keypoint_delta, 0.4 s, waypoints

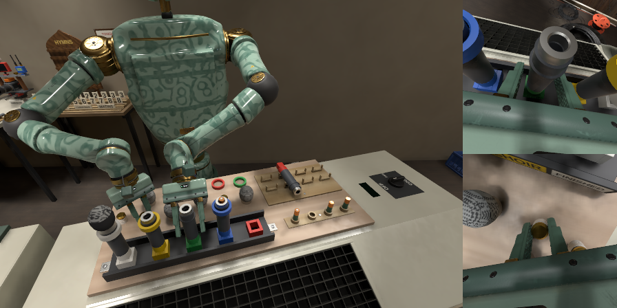R -284 507 403, 17 97 -18, -73 0 -69, 25. L -119 450 313, 16 60 -78, -98 0 -21, 49. Base. Camera 523, -2 58 82, 100 4 0

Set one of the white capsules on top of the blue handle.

R500497500482500482518500516 L499498503501501499501501499 B500500500
